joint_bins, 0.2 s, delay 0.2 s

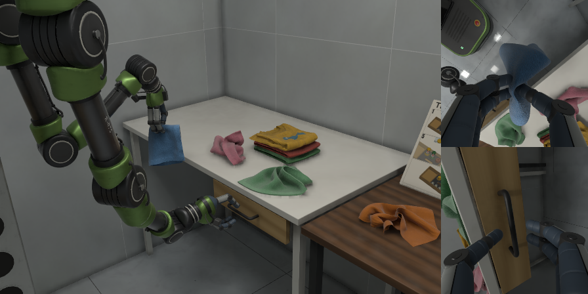R joints -35 10 37 -138 -68 -29, 581 -46 715, 90 -5 -44, -43 5 -90, 34, tips 0 -26 145, 12 25 146, -12 25 146. L joints -5 3 126 -24 -95 -146, 492 225 962, 4 -4 -100, 80 60 0, 2, tips 0 10 142, 12 -10 144, -12 -9 144. Torso joints 630. Base. Camera -183 -1054 1479, 54 75 -38, 80 -60 -5

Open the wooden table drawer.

128 129 127 127 128 129 68 128 128 128 128 128 128 128 128 128 128 128 128 128 128 128 0 128 128 128 128 128 128 128 128 128 128 128 128 128
